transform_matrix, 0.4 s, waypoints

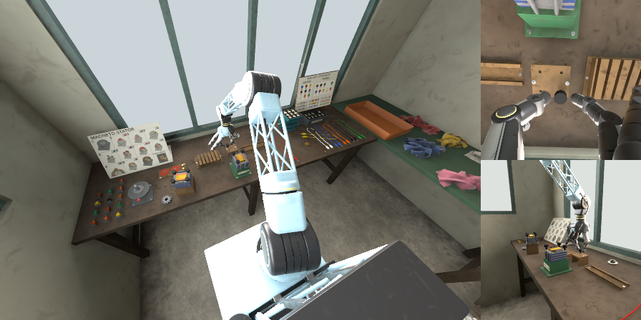R 848 -105 94, 0 0 -100, 6 100 0, 36, tips 0 -31 176, 30 124 157, 0 28 178, -30 125 157. Camera 11 171 925, 59 -27 -76, -42 -91 0
matrix: -0.998 0.057 -0.002 0.848 0.057 0.998 -0.001 -0.105 0.002 -0.001 -1.000 0.094; gripper: 0.036; thumb: 0.000 -0.031 0.176; index: 0.030 0.124 0.157; middle: 0.000 0.028 0.178; ring: -0.030 0.125 0.157

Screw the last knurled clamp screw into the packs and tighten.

matrix: -0.998 0.057 0.000 0.848 0.057 0.998 -0.002 -0.105 0.000 -0.002 -1.000 0.092; gripper: 0.030; thumb: 0.000 -0.026 0.176; index: 0.030 0.124 0.158; middle: 0.000 0.023 0.178
